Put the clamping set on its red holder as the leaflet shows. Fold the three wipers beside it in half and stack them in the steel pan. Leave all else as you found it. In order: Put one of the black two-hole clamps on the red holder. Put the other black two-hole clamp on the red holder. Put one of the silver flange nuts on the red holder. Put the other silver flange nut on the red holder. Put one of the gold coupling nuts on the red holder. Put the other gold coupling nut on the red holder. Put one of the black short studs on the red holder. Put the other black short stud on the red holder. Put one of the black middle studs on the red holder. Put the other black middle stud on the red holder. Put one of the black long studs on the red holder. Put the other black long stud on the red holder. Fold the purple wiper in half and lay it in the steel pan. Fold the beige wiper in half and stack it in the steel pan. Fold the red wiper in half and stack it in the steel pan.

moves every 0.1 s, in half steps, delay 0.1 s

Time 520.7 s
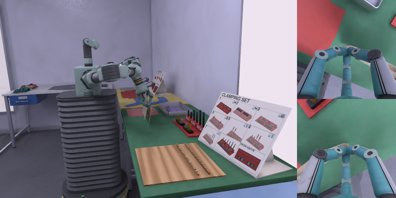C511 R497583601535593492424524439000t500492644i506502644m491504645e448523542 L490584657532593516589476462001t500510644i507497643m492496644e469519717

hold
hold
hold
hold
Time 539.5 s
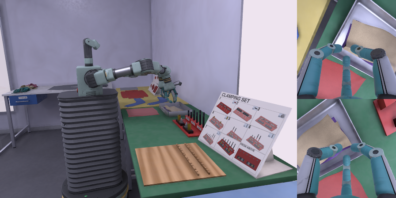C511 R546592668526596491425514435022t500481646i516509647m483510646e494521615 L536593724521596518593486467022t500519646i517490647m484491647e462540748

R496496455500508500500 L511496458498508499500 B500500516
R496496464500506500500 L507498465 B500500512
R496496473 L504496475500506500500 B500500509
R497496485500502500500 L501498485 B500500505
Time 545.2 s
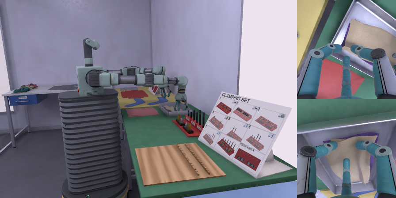C511 R559613674492599512411488544045t500470647i527515647m473516647e498546639 L536592723521596518593486466022t500519646i517490647m484491647e460540743

R484504501504500497500
hold
R491502500
R492502498501500498500
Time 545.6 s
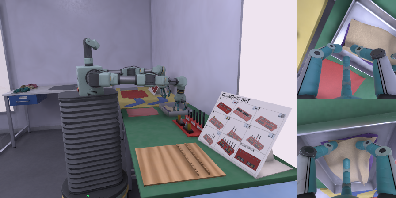C511 R557614673493599514411488544045t500470647i527515647m473516647e499546632 L536593722521596518593486466022t500519646i517490647m484491647e460540743

R492502498
R494502499
R493500501501500498500
R493502501
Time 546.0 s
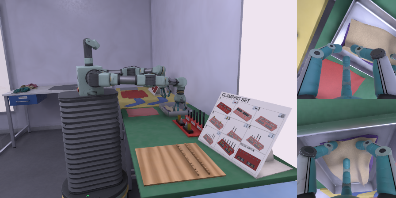C511 R557615673494599515411488544045t500470647i527515647m473516647e499546630 L536593723521596518593486466022t500519646i517490647m484491647e460540743

hold
hold
hold
hold
Rt500499500
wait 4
R495500502
Rt500497500i502501500m498501500
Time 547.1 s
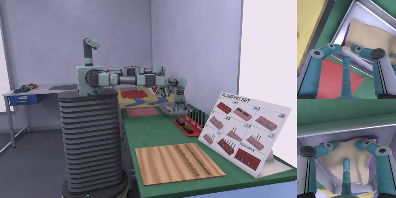C511 R557616673495599515411489544045t500469647i526515646m473516647e499546629 L536593723521596518593486466022t500519646i517490647m484491647e460540743

R493500501i503502500
R490500502t500495500i505503500m497502500
R488498501500498500500t500495500
R488498501t500493501i506504501m497502500
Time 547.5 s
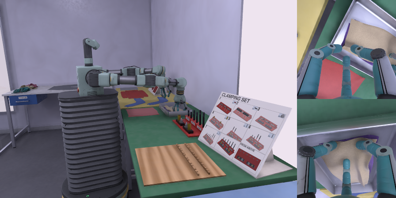C511 R557616674495599515411489544048t500468646i527515646m472516647e499546630 L536592723521596518593486466022t500519646i517490647m484491647e460540743

R488498501t500493501i506504501
R490498502499498497500t500492501i507505501m496502500
R490498502t500492501i507505501
R491498500t500491501i508505501m496502500
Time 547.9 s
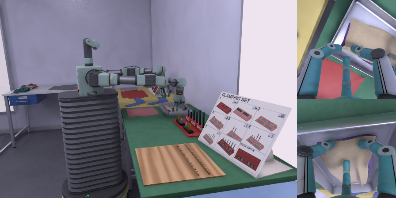C511 R556616674495599515410489543057t500463646i532518646m469518647e499546628 L536593723521596518593486466022t500519646i517490647m484491647e460540743

R489498499t500493500
R488498501500498500500t500493500i508505501m497502500
Ri507505500
R490498502i506504500
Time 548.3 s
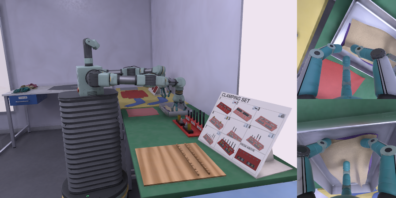C511 R555616674495599515410490542070t500454647i537521647m465520647e499546626 L536593723521596518593486466022t500519646i517490647m484491647e460540743

Rt500503499i496498499m505497499
Rt500510499i487492498m512493497
Rt500516498i480488496m518489495
Rt500515498i481488496m516490495
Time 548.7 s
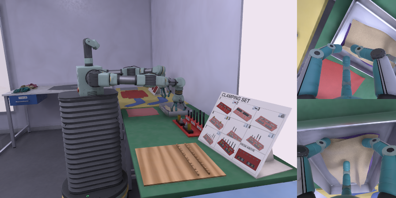C511 R554616674495599515410489541066t500456646i536522646m468519646e499546626 L536593722521596518593486466022t500519646i517490647m484491647e460540743

Ri489493498m509494498
Rt500505500m503498501
Ri501500502
Rt500500501i502501502m499501502
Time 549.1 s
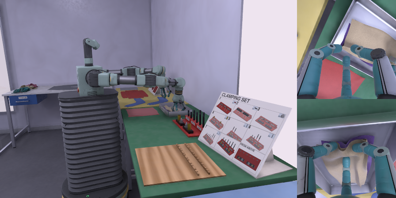C511 R554616674495599515410489541032t500470644i519511643m482510643e499546626 L536593722521596518593486466022t500519646i517490647m484491647e460540743

Ri502501502m498501502
R495496502
R494496503t500500501i502501501m498501501
Rm499501501
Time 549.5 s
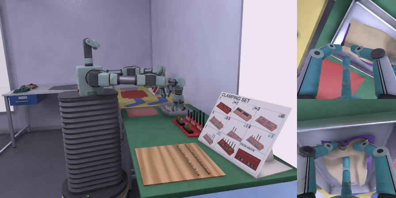C511 R554616674495599515410489541034t500471645i521512645m481511645e499546626 L536593722521596518593486466022t500519646i517490647m484491647e460540743

Rt500500501
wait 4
Ri501500501
hold
hold
hold
R496496500
R496492500
R496488500
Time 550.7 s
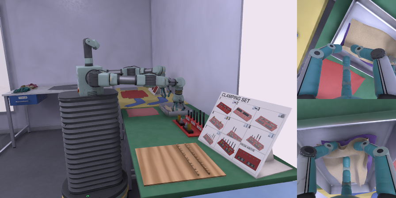C511 R554616675495599515410489541037t500470646i523513646m479512646e499546626 L536593723521596518593486466022t500519646i517490647m484491647e460540743

R494486499
R494484499
R494482499
R496482500
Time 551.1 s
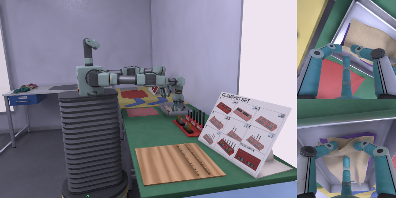C511 R554614675495599515410489541037t500470646i523513646m479512646e499545626 L536593722521596518593486466022t500519646i517490647m484491647e460540743

R496482500t500498500i504503500m493504500
R496482500t500490500i512507500m486508500
R496482500t500488500i513508500m485509500
R496482500t500490500
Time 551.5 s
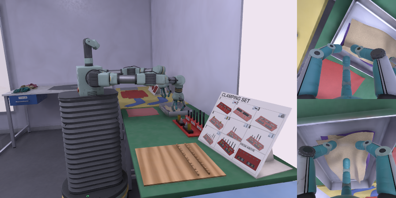C511 R554611675495599515410490541051t500465647i529516646m472516646e499543625 L536593722521596518593486466022t500519646i517490647m484491647e460540743

R496482500
R495482502
R495484502
hold
